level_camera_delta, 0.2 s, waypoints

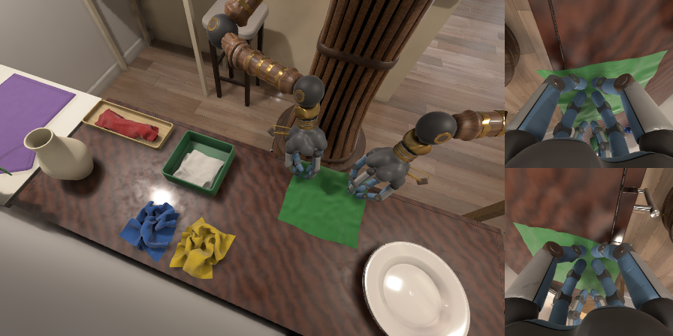R 191 721 369, 11 92 -39, 90 7 42, 20, tips 0 -20 179, 19 0 179, 0 20 179, -20 0 179. L 360 721 302, -36 91 -21, 37 -6 -93, 20, tips 0 20 179, 18 0 178, 0 -20 179, -20 0 179. Base. Camera 745, 2 88 47, 100 -2 0

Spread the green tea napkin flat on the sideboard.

R503502505500500500499t500500500i506501502m500500500r501500500 L504502505500500500501t500500500i506499503m500500500r500500500
